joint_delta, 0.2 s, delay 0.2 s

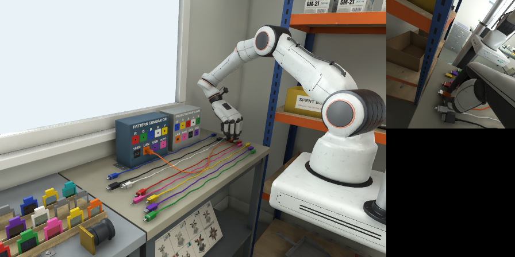R joints 21 54 69 -49 113 139, 548 -276 22, -2 -14 -99, -98 20 0, 2, tips 21 50 177, 22 85 179, 9 62 105, -14 57 94, -30 55 85. Torso joints 486. Base. Camera 6 783 427, 56 -77 -30, -79 -60 6

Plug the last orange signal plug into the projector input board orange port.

R500502501504493503498t502525491i504474489m500500493r500500494l501501494 B500500500
